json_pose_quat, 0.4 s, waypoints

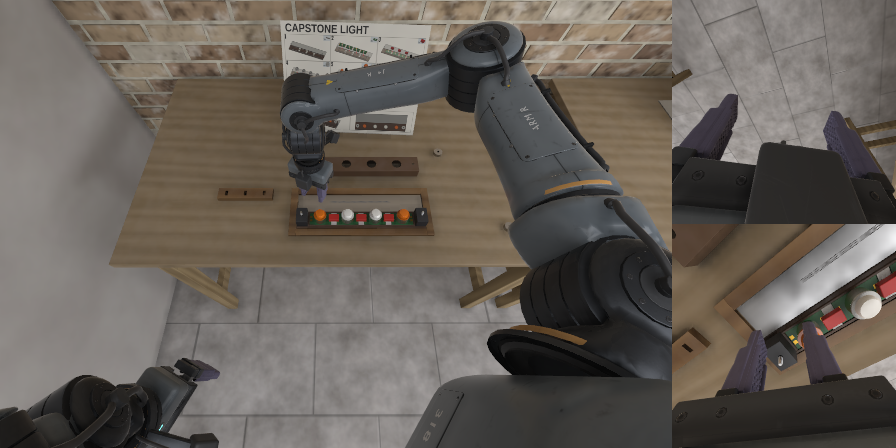R 505 -344 925, 0 -1 -100, -97 -22 0, 40. L 340 121 1077, 0 0 -100, 20 -98 0, 94. Base. Head -52 63. Camera 199 -50 1568, 28 -36 -89, -79 -62 0
{"right": {"position": [0.505, -0.344, 0.925], "rotation": [0.002, 0.782, -0.623, 0.004], "gripper": 0.040}, "left": {"position": [0.340, 0.121, 1.077], "rotation": [0.001, 0.995, 0.098, -0.001], "gripper": 0.094}, "base": [0.000, 0.000, 0.000], "head": [-0.906, 1.100]}

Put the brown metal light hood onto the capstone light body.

{"right": {"position": [0.499, -0.428, 0.926], "rotation": [0.003, 0.618, -0.786, 0.003]}, "left": {"rotation": [-0.001, 0.996, 0.094, 0.000]}, "head": [-0.888, 1.098]}
